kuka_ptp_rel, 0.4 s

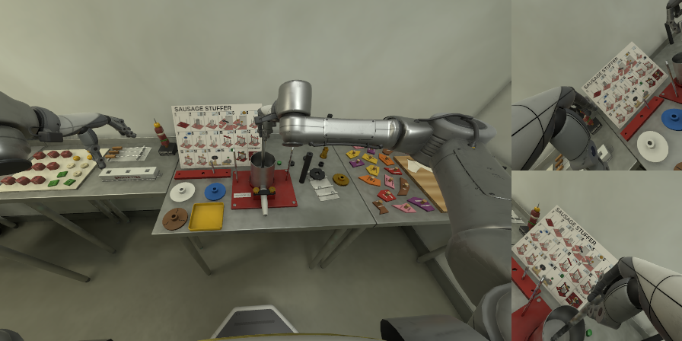R joints 72 50 -67 121 41 -76 75, 659 -63 273, 15 4 -99, 95 26 16, 3, tips 17 41 134, 26 61 135, 6 58 135, -11 47 60. L joints 43 106 -46 135 63 -39 51, 556 380 315, 17 -5 -98, -95 25 -17, 104, tips 9 10 133, 25 -112 135, 6 -113 135, -11 -113 131. Torso joints 798. Base. Head -3 46. Camera 137 -3 638, 69 -4 -72, -5 -100 0

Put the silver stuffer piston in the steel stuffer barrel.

R: PTP_REL {A1 -3.04, A2 -0.96, A3 -1.98, A4 -0.92, A5 -4.18, A6 2.04, A7 0.28}
R: GRIP(0.0)
R: SET_thumb({thumb_x 0.0, thumb_y 0.0, thumb_z 0.9})
R: SET_middle({middle_x 1.0, middle_y -0.4, middle_z 0.3})
L: PTP_REL {A1 0.16, A2 0.14, A3 0.09, A4 0.01, A5 0.39, A6 -0.04, A7 -0.18}
SET_torso({t1 -1.6})
